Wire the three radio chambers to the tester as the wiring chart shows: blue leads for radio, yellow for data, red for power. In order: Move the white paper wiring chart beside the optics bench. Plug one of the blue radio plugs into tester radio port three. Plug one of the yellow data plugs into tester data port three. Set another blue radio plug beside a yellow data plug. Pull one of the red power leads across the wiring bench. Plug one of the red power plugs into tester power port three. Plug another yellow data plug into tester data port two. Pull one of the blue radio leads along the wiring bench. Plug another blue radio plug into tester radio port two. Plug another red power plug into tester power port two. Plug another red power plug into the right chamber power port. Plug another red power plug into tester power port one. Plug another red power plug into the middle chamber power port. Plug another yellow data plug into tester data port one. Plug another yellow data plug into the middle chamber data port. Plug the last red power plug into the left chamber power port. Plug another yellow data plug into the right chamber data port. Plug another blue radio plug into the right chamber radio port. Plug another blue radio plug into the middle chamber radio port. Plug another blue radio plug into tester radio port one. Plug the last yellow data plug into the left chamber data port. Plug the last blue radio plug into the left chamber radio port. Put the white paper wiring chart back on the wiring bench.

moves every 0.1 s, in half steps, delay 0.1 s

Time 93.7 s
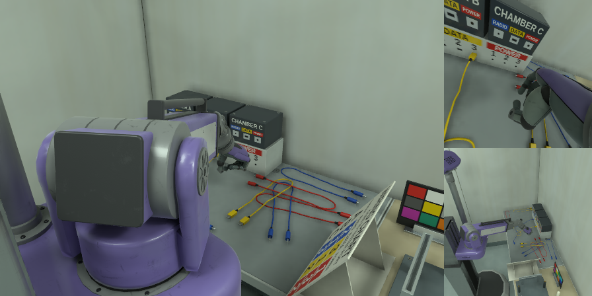C527 R507646497481597515581507558001t518533604i518563604m506536587r491531578l482532570e491588448

R620518542503482502500
R617526542503480502500
R602532537502480501500
R584536531501482503500
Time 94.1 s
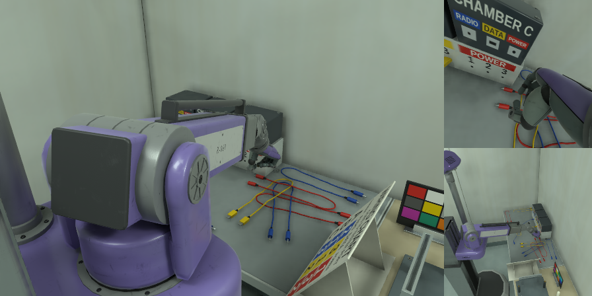C527 R530651506477597512572509569001t518533604i518563604m506536587r491531578l482532570e513593455

R556534520502486501500
R536530513502488501500
R518520504
R509512501500496500500
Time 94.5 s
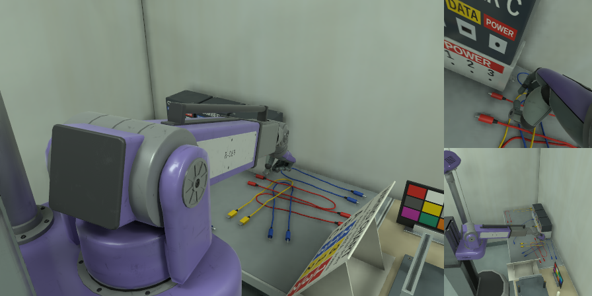C527 R537657509475596511567509574001t518533604i518563604m506536587r491531578l482532570e523598459

R503506499
hold
hold
hold
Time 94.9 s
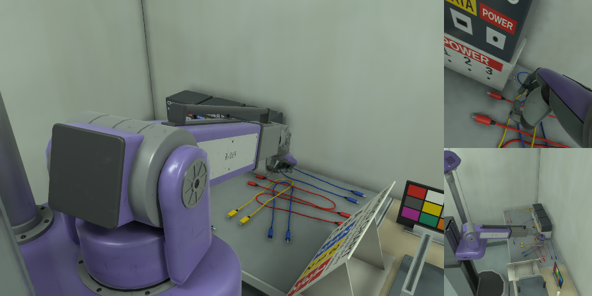C527 R537658509475596511566509574001t518533604i518563604m506536587r491531578l482532570e523599459

hold
R491516504502500501500
R484532511
R484540511
R491534506
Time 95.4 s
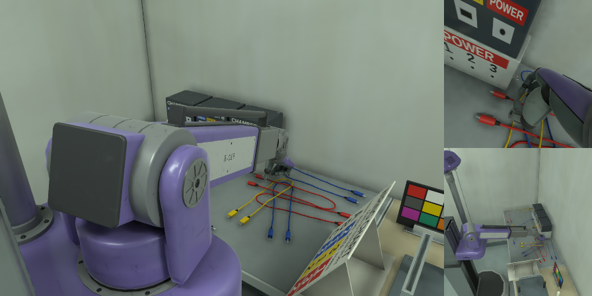C527 R535663511475596511566509574001t518533604i518563604m506536587r491531578l482532570e522604461

R496528500
R498518499
R499510497
R501506498
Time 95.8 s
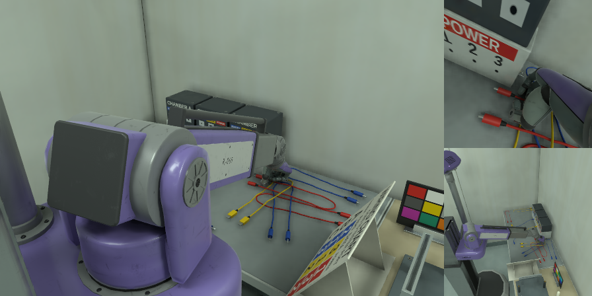C527 R534667511475596512566508574001t518533604i519562604m506536587r491531578l482532570e521607461

hold
Rt500502499i500500501
Rt500505500i500497501
hold
